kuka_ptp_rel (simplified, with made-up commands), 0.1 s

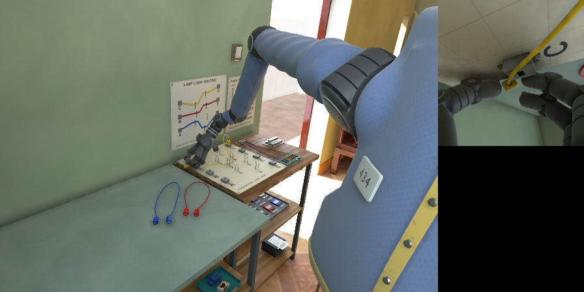R joints 141 79 130 65 53 38 24, 408 -998 29, 60 32 -73, -32 94 16, 23, tips 0 -24 159, 15 22 160, -15 22 160. Torso joints 742. Base. Camera 399 287 684, -10 -91 -40, -100 9 5

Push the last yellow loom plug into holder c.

PTP_REL {A1 -0.07, A2 0.11, A3 0.33, A4 -0.02, A5 -0.32, A6 0.08, A7 -0.18}
GRIP(12.6)
